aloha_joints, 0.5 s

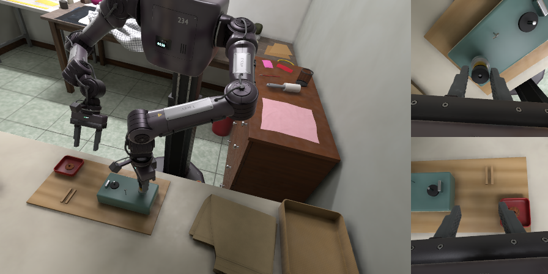R joints 4 47 -26 122 -52 -57 -91, 454 -180 168, 53 10 -84, 18 -98 0, 60. L joints 76 19 -98 78 -75 -11 109, 492 66 122, 0 0 -100, -64 -77 0, 34. Torso joints 859. Camera 937 317 840, -73 -11 -67, -30 94 17
[1.320, 0.330, -1.713, 1.355, -1.303, -0.189, 1.897, 0.31, 0.072, 0.822, -0.446, 2.134, -0.915, -0.986, -1.592, 0.55, 0.859]

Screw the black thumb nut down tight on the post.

[1.288, 0.337, -1.662, 1.351, -1.331, -0.222, 2.569, 0.17, 0.072, 0.821, -0.444, 2.135, -0.918, -0.986, -1.590, 0.55, 0.859]
